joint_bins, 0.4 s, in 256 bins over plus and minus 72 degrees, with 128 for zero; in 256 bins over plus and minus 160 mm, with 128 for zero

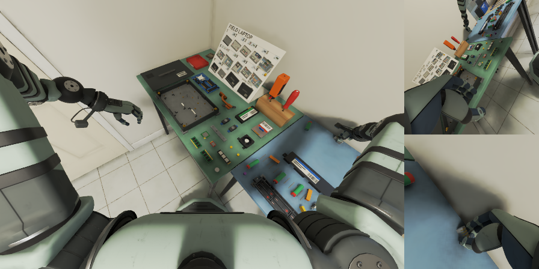R joints 111 44 -32 58 -13 -9 13, 460 -696 17, -1 0 -100, 63 -78 -1, 5, tips 13 26 105, 20 47 106, 5 41 104, -8 34 55. L joints 143 8 -39 105 -67 -30 -65, 444 275 179, 0 0 -100, -34 94 -1, 30, tips 12 -18 104, 18 -61 105, 3 -61 105, -10 -61 102. Torso joints 689. Base. Head 0 58. Camera 121 2 607, 53 0 -85, 0 -100 0

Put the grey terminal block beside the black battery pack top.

147 122 116 147 128 131 124 0 129 132 126 127 126 127 128 126 127 128 128 125 128 128 127 128 128 128 127 97 128 128 128 128 128 128 128 128 128 128 128 128 128 128 128 128 128 128
